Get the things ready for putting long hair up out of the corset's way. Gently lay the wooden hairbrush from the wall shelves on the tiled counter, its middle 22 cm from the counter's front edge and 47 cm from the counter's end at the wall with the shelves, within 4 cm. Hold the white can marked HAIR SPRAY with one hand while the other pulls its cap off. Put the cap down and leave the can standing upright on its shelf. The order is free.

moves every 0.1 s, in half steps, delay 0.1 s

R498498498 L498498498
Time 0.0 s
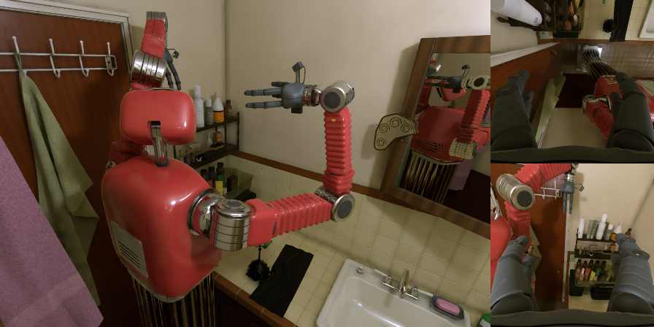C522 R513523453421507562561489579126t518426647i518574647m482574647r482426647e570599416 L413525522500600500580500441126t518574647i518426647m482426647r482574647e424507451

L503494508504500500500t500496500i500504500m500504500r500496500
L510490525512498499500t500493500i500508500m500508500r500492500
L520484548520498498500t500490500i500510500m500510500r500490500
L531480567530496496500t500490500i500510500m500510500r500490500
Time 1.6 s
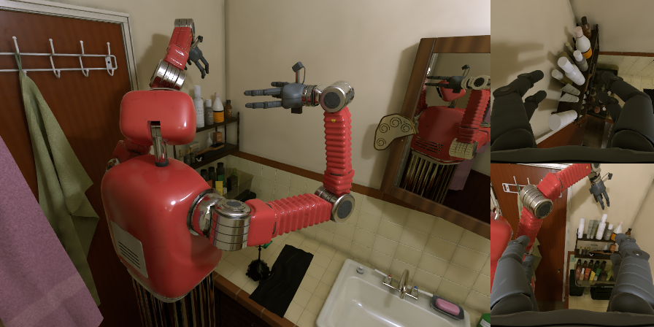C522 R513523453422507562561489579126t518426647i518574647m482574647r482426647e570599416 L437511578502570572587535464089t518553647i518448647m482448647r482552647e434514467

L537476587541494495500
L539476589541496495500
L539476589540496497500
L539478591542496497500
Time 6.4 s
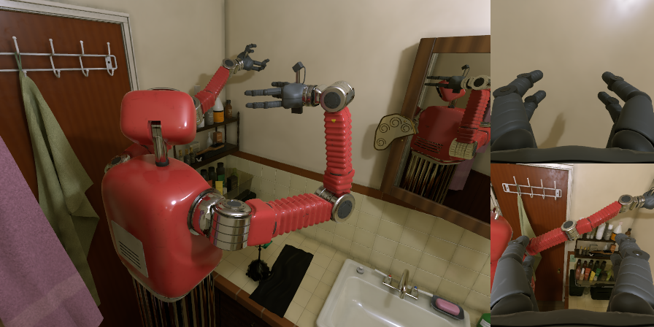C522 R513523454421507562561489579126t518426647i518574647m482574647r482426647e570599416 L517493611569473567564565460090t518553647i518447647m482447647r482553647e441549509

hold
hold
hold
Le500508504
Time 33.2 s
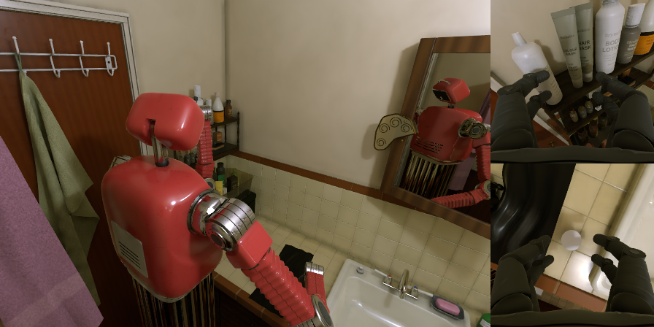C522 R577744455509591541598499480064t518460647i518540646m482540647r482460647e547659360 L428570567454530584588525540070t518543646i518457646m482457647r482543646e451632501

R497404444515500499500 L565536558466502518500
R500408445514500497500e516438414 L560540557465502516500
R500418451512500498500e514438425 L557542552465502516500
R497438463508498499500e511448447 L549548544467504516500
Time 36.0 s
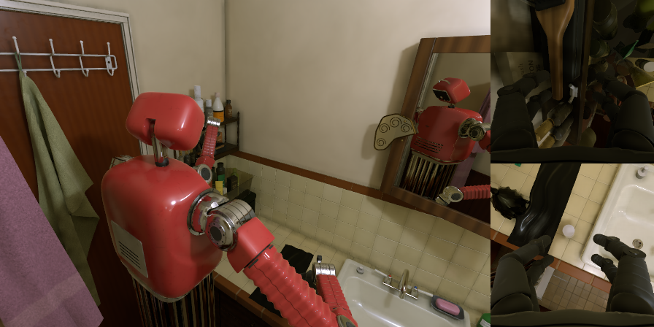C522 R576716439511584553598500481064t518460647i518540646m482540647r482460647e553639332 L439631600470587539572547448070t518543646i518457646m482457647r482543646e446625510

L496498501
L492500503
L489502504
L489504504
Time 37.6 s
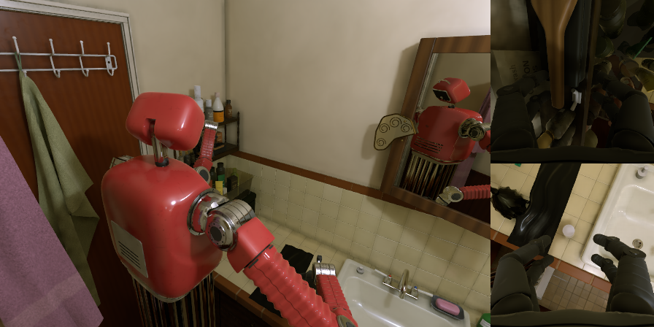C522 R576716439511584553598500481064t518460647i518540646m482540647r482460647e553639332 L435636603470587539571547448071t518543646i518456646m482457647r482543646e444628510

hold
L498498501
hold
hold
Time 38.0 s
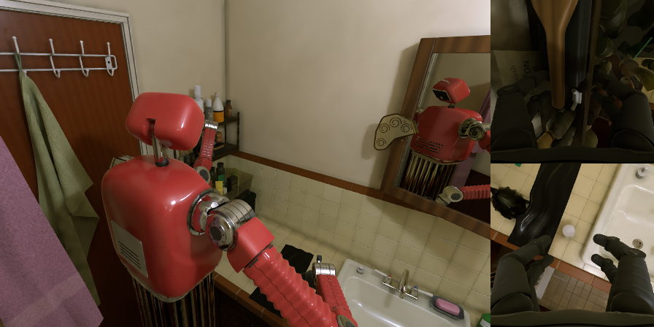C522 R576716439511584553598500481064t518460647i518540646m482540647r482460647e553639332 L435636603470587539571547448071t518543646i518456646m482457647r482543646e444627511

L501492497499496496500t500498500i500502500m500501500r500498500
L505486496496494495500t500495500i500505500m500505500r500495500
L509482495495492493500t500495500i500505500
L511484494496490495500t500495500i500505500m500505500r500495500
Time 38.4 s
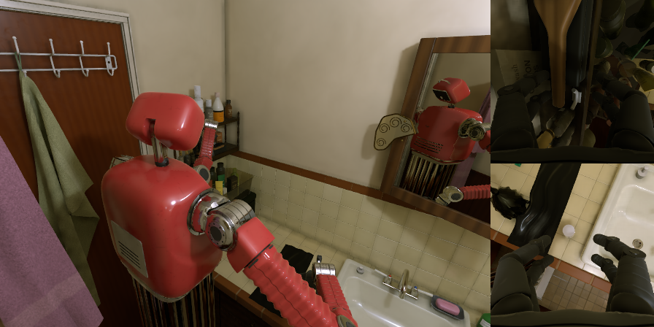C522 R576716439511584553598500481064t518460647i518540646m482540647r482460647e553639332 L436635603471588537573545449067t518541646i518458646m482458647r482541646e444626511

L511486494498490494500t500495500i500505500m500505500r500495500
L508492493495490493500t500495500i500505500m500505500r500495500
L508492493495490493500t500495500i500505500m500505500r500495500
L507492495495492493500t500495500i500505500m500505500r500495500
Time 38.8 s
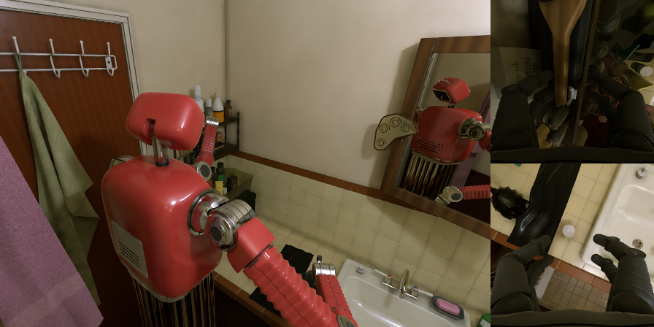C522 R576716439511584553598500481064t518460647i518540646m482540647r482460647e553639332 L438633601473590533579541453055t518535646i518464647m482464647r482535646e445622512

L509492495497492492500t500495500i500505500m500505500r500495500
L507490495498492494500t500495500i500505500m500505500r500496500e511480500
L501490496497494497500t500495500i500505500m500505500r500496500e512480498
L495486498t500495500i500505500m500505500r500496500e508484499
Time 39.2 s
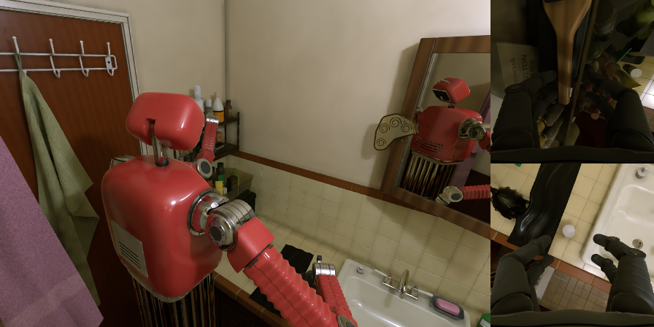C522 R576716439511584553598500481064t518460647i518540646m482540647r482460647e553639332 L440632601475592529583536457044t518529646i518469647m482470647r482530646e446618513

L492484501t500495500i500505500m500505500r500496500e504488501
L494484500t500495500i500505500m500505500r500496500
Lt500495500i500505500m500505500r500496500
Lt500495500i500505500m500505500r500496500
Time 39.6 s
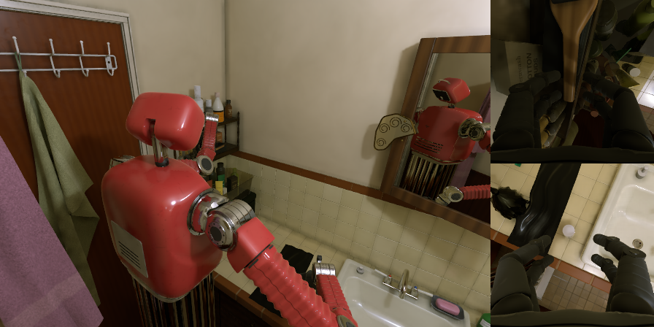C522 R576716439511584553598500481064t518460647i518540646m482540647r482460647e553639332 L439630601475593528584535458032t518523646i518475647m482475647r482526646e448615513

Lt500495500i500505500m500505500r500496500
Lt500495500i500505500m500505500r500496500
Lt500495500i500505500m500505500r500496500
Lt500495500i500505500m500505500r500496500
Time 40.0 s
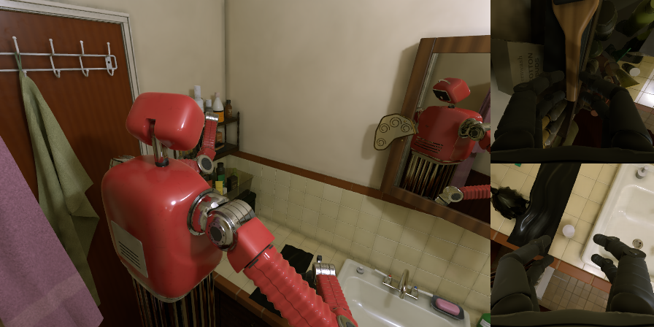C522 R576716439511584553598500481064t518460647i518540646m482540647r482460647e553639332 L439629601475593528584535458021t518517646i518480647m482480647r482522646e448615513

Lt500501500i500505500m500501500r500496500
Lt500501500i500505500r500496501
Lt500497499i500503499m500504499r500498500
Lt500491497i500509496m500512496r500491497
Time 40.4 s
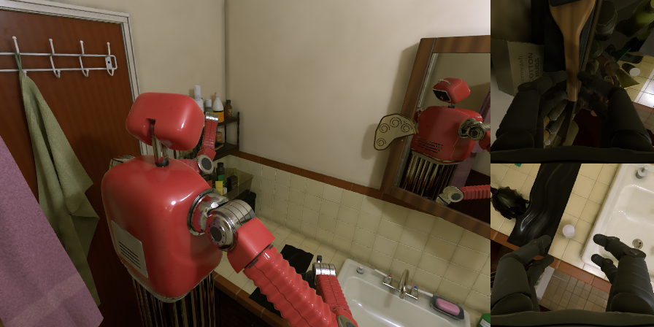C522 R576716439511584553598500481064t518460647i518540646m482540647r482460647e553639332 L439629601475593528584535458015t518515647i518485647m482482647r482518647e448615513

Lt500491496i500511495m500513495r500490495
Lt500491497i500511496m500514495r500488495
Lt500491496i500512495m500515494r500488495
Lt500490496i500513495m500516494r500487495
L499496498t500489496i500515494m500517493r500486495
L501488497t500488495i500516493m500519492r500484494
L504478494
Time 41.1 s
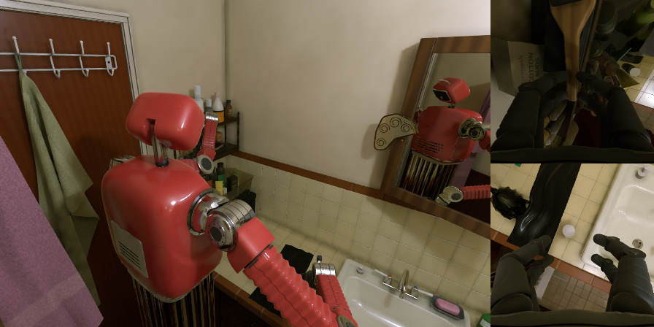C522 R576716439511584553598500481064t518460647i518540646m482540647r482460647e553639332 L439629601475593528584535458010t518513646i518486646m482484647r482516646e448615513

L506472494t500488495i500517493m500520492
L506472492e509484497
L504482494502500499500e513488493
L501490497e507496495
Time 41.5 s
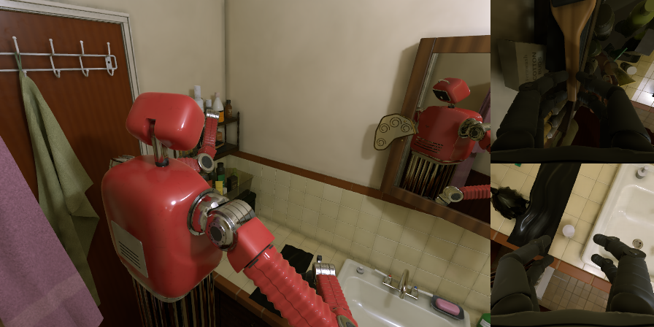C522 R576716439511584553598500481064t518460647i518540646m482540647r482460647e553639332 L440625600475593527584535458010t518512646i518487646m482484647r482516646e449612513

hold
hold
hold
Le489510506
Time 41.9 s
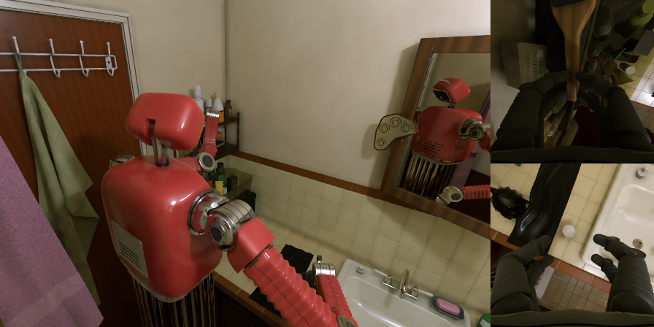C522 R576716439511584553598500481064t518460647i518540646m482540647r482460647e553639332 L440624600475593528584535458009t518512646i518487647m482484647r482516646e449612513

Le479518512
Le471522514
Le471518514
L501496496e475516513
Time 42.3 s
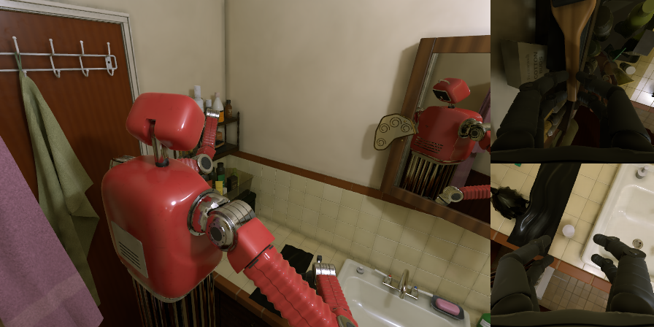C522 R576716439511584553598500481064t518460647i518540646m482540647r482460647e553639332 L440624600475593528584535458009t518512646i518487647m482484647r482516646e446614515

L514490486e499506498
L530484477
L543480466
L551482459e541494471
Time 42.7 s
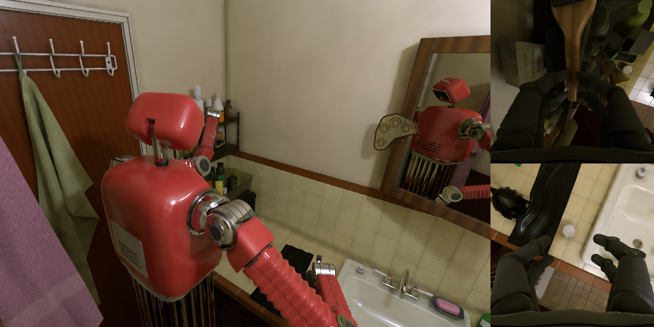C522 R576716439511584553598500481064t518460647i518540646m482540647r482460647e553638332 L443623598475593528584535458009t518512646i518487647m482484647r482516646e445615515

L568488451502500499500e554496455
L582496444504500499500e557502446
L591518440508502499500e554522436
L591536447513502500500
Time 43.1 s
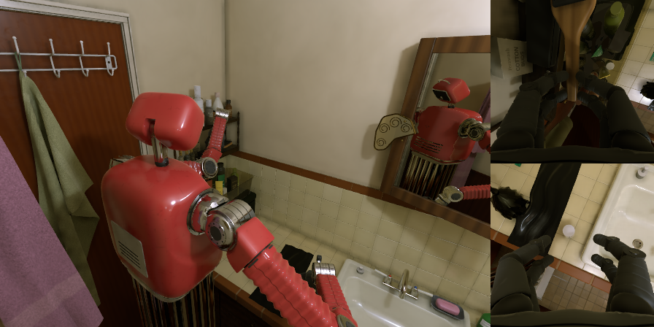C522 R576716439511584553598500481064t518460647i518540646m482540647r482460647e553639332 L457621588476593529584535458009t518512646i518487647m482484647r482516646e455615507

L593550450515502499500
L590550454515502499500e516548448
L592554453515502499500i500517491m500520491r500485494e498554465
L592554453515502499500e488552477
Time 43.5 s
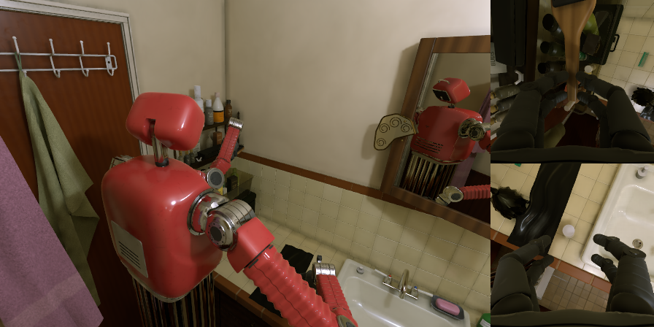C522 R576716439511584553598500481064t518460647i518540646m482540647r482460647e553639332 L474629579476590536583538460009t518512646i518487647m482484647r482516646e462623494

L593554452515504499500e487546481
L592552453515504499500e489534487
L591556451516504498500e488530491
L585558453516502498500e488524491
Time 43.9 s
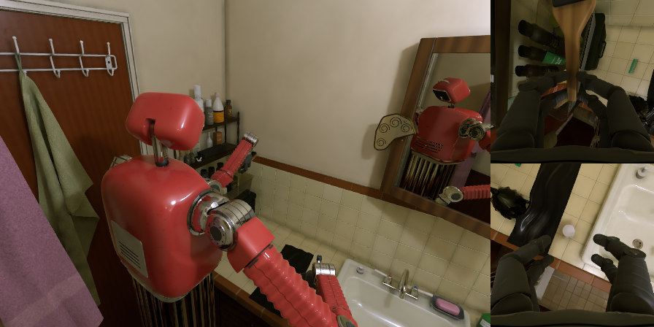C522 R576716439511584553598500481064t518460647i518540646m482540647r482460647e553639332 L495642569476585547582543463009t518512646i518487646m482484647r482516646e460632490

L576568450516502498500e490526489
L565574450516504497500e488530485
L546584450512510498500e482542479
L528584454508516499500e473550482
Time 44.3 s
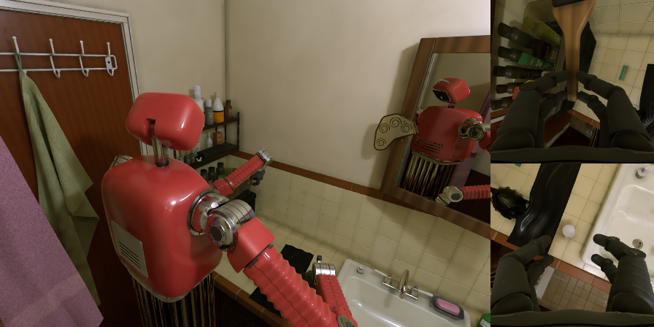C522 R576716439511584553598500481064t518460647i518540646m482540647r482460647e553639332 L512656559478579557582547467009t518512646i518487646m482484647r482516646e458637487

L507580459498524501500e458556489
L492574465490532501500t500487494r500486495e451558492
L477572470484536503500e445560490
L466580470483536506500
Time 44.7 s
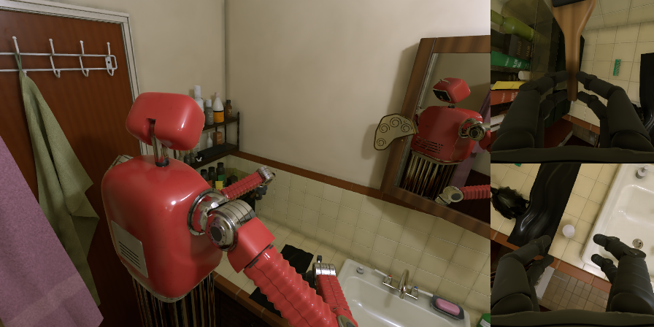C522 R576716439511584553598500481064t518460647i518540646m482540647r482460647e553638332 L515673551486579560575548455009t518512646i518487646m482484647r482516646e450648484

L454582472483536506500
L444582473485536505500e426564475
L436582476484536503500
L434584475484536503500
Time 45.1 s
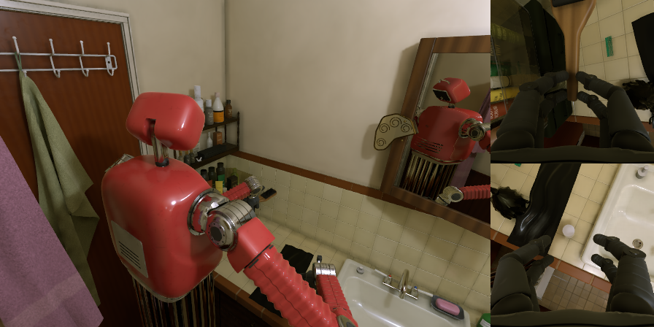C522 R576716439511584553598500481064t518460647i518540646m482540647r482460647e553639332 L507690545497585552558544432009t518512646i518487646m482484647r482516646e436661481

L432584475485536505500
L434584475485536505500
L432588475483536506500
L434584476482536504500
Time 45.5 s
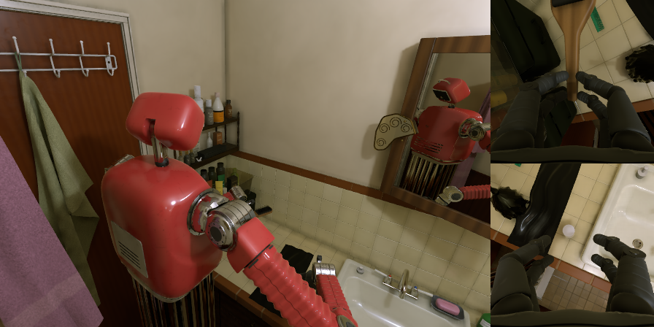C522 R576716439511584553598500481064t518460647i518540646m482540647r482460647e553639332 L494709539506591542536537415009t518512646i518487646m482484647r482516646e419671477

L437588478482536504500
L443586482484534503500e434508504
L455584486489524504500e451504505
L468574494494514502500
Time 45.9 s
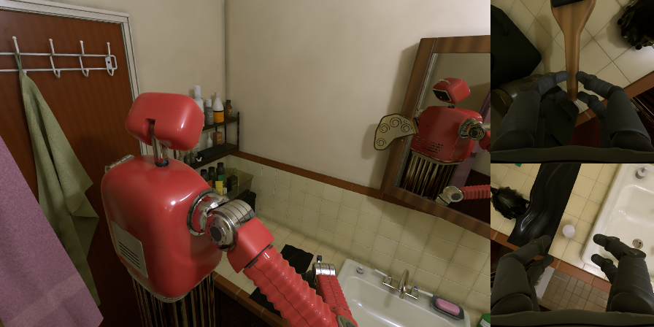C522 R576716439511584553598500481064t518460647i518540646m482540647r482460647e553639332 L481727534512595528512527404009t518512646i518487646m482484647r482516646e404674476

L479574495
L485570499
L487574500
L491574503
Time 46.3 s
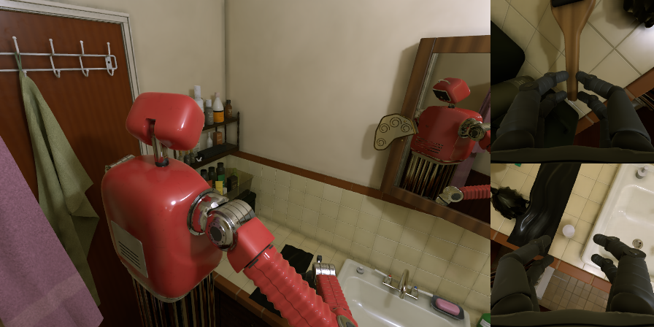C522 R576716439511584553598500481064t518460647i518540646m482540647r482460647e553639332 L476743533512596525506524403009t518512646i518487646m482484647r482516646e400675475

L493570505
L493566505
L493554505
L496538501
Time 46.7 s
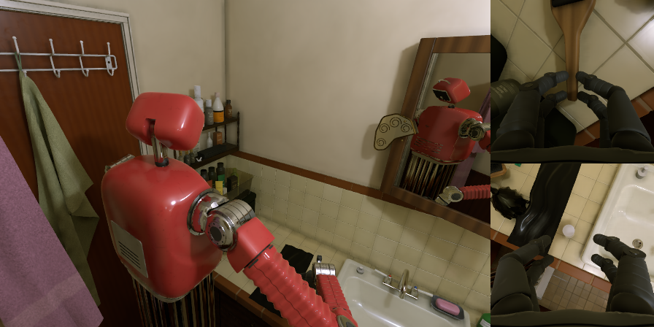C522 R576716439511584553598500481064t518460647i518540646m482540647r482460647e553639332 L475759534512596525506524403009t518512646i518487646m482484647r482516646e404674475

L497518499
L499504498
hold
hold
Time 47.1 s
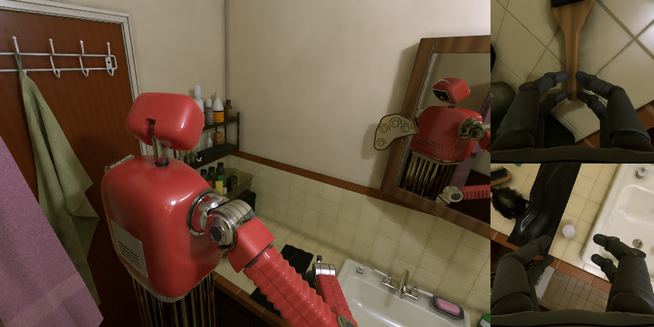C522 R576716439511584553598500481064t518460647i518540646m482540647r482460647e553639332 L474764535512596525506524403009t518512646i518487646m482484647r482516646e406674476

L500498500m500521491r500487496
L500504500
L500506500
L497506499
L499506498
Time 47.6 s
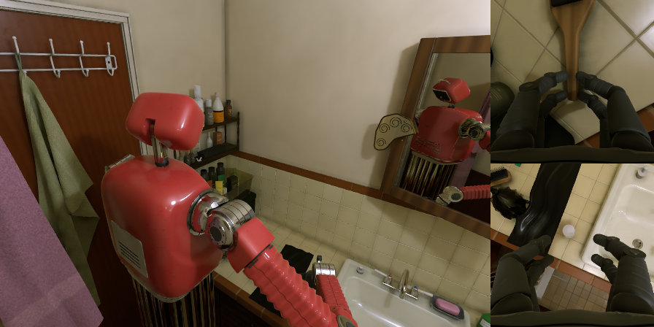C522 R576716439511584553598500481064t518460647i518540646m482540647r482460647e553639332 L474765535512596525506524403009t518512646i518487646m482485647r482516646e407673476

L499508498
L500508500t500489495i500517492m500515493r500485493
L498506501
L499496498
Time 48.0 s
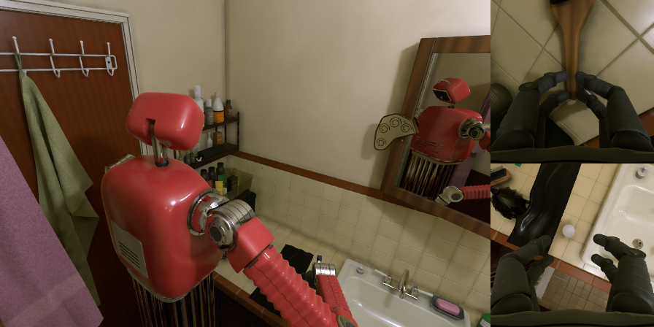C522 R576716439511584553598500481064t518460647i518540646m482540647r482460647e553639332 L474767535512596525506525403009t518511645i518486647m482488645r482514646e408673476

hold
hold
hold
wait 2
L498500501t500490496r500487494
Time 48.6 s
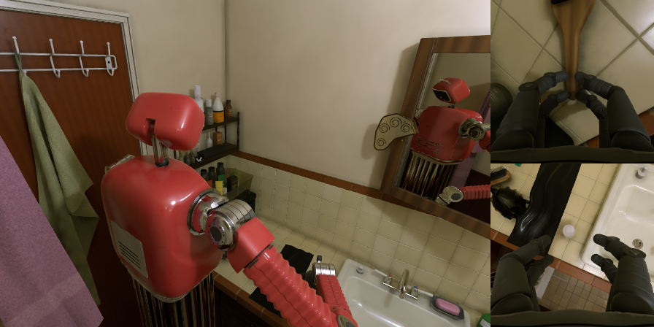C522 R576716439511584553598500481064t518460647i518540646m482540647r482460647e553639332 L474767535512596525506525403008t518510645i518486647m482487646r482513645e408673476

L498504501t500498498i500509495m500507496r500495497
Lt500513501i500492499m500490500r500510501
L499500498t500523502i500480500m500479502r500520502
L497496499t500524502i500475502m500476502r500522502
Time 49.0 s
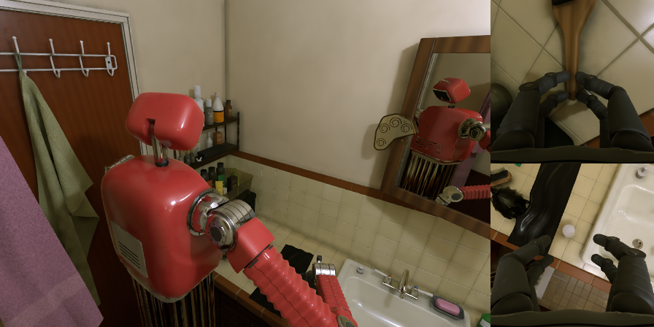C522 R576716439511584553598500481064t518460647i518540646m482540647r482460647e553639332 L474767535512596525506525403008t518513645i518489644m482487645r482515645e408673476

L499486498t500514501i500483501m500483501r500515501
L499472496t500505500m500493500r500511500
L499454496r500505500
L495440493r500501500
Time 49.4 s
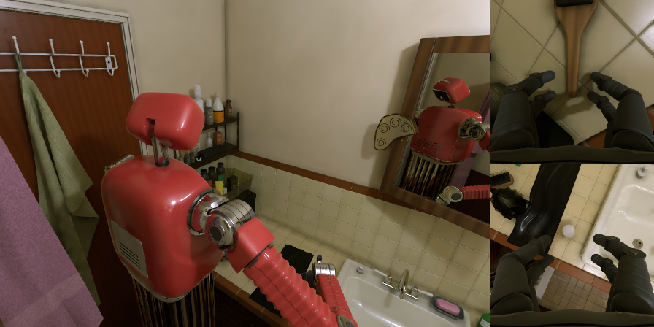C522 R576716439511584553598500481064t518460647i518540646m482540647r482460647e553639332 L474766535512596525506524403053t518535647i518466647m482465647r482534647e407674475

L493432487r500499500
L491422480504500499500
L488418472506500498500
L485412458509500497500
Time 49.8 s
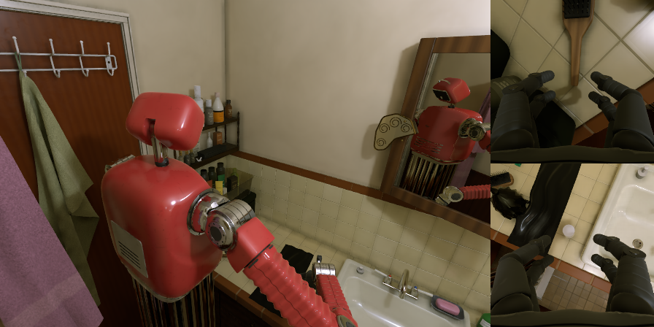C522 R576716439511584553598500481064t518460647i518540646m482540647r482460647e553639332 L473752532513596526506525403055t518535647i518465647m482464647r482536647e399676472

L480406450511500496500e442508463
L480410448511500496500e445506464
L481418452511498496500e457504468
L487440464509498497500
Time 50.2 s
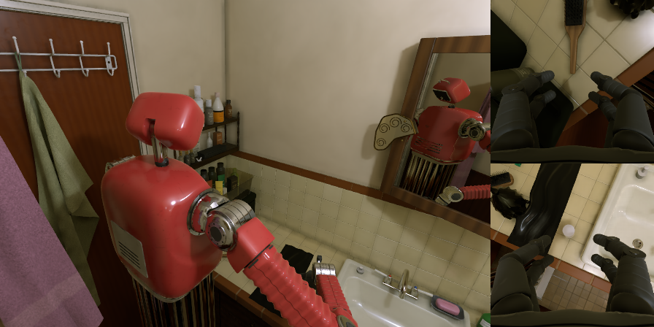C522 R576716439511584553598500481064t518460647i518540646m482540647r482460647e553639332 L469733523516593533507532406055t518535647i518465647m482464647r482536647e388677465

L491460475506500498500
L496480489
hold
hold
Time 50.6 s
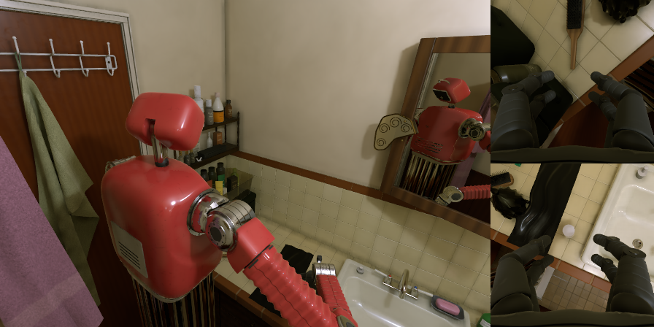C522 R576716439511584553598500481064t518460647i518540646m482540647r482460647e553639332 L467724518518591537507536407055t518535647i518465647m482464647r482536647e383678461

hold
hold
L500498500
hold
